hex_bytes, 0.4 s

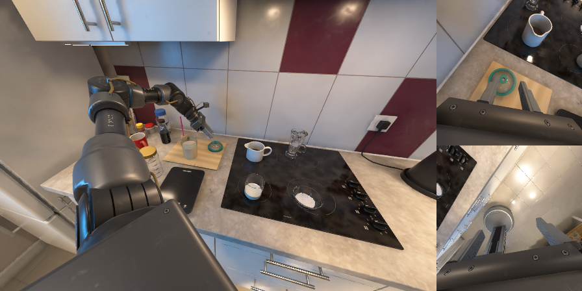R 460 169 -77, 0 100 0, 64 0 -77, 110. L -39 413 677, 63 78 1, 2 0 -100, 42. Base. Head 50 36. Camera 520, 0 59 81, 100 0 0

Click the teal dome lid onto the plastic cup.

8008008008008008000007817977F67F77F980B9E5800800800800800
